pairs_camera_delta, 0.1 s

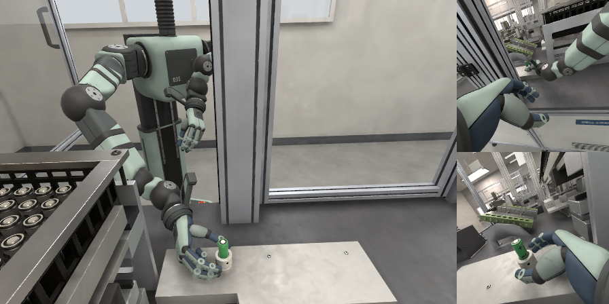R -15 202 459, 92 38 -14, -31 43 -85, 46, tips 12 10 104, 20 68 105, 5 68 106, -8 34 54. L -134 -20 706, -42 90 10, -52 -33 78, 34, tips 13 -16 105, 20 -63 106, 6 -63 106, -8 -34 55. Camera 444, -2 -89 -45

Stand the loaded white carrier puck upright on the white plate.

R: position x=-1 y=-8 z=-4 grip=+1 thumb thumb_x=+0 thumb_y=+0 thumb_z=+0 index index_x=+0 index_y=+0 index_z=+0 middle middle_x=+0 middle_y=+0 middle_z=+0 ring ring_x=+0 ring_y=+0 ring_z=+0 | L: position x=+0 y=+0 z=+0 rotation rx=-0.1 ry=+0.0 rz=+0.0 thumb thumb_x=+0 thumb_y=+0 thumb_z=+0 index index_x=+0 index_y=-1 index_z=+0 middle middle_x=+0 middle_y=+0 middle_z=+0 ring ring_x=+0 ring_y=-1 ring_z=+0
